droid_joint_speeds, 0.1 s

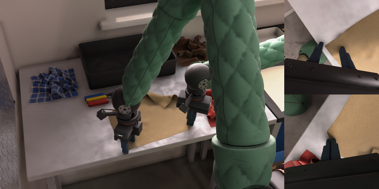R joints 98 3 -96 107 -86 81 -52, 541 263 13, 1 3 -100, 41 91 3, 2. L joints 151 3 143 138 48 23 -18, 452 492 14, 3 -1 -100, 89 -46 3, 44. Torso joints 549. Camera -356 519 943, 75 -7 -66, -9 -100 0

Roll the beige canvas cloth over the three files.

[0.00, 0.00, 0.00, 0.00, 0.00, 0.00, 0.00, 0.99, -0.01, 0.02, 0.01, -0.01, 0.01, -0.01, 0.00, 0.60, 0.000]
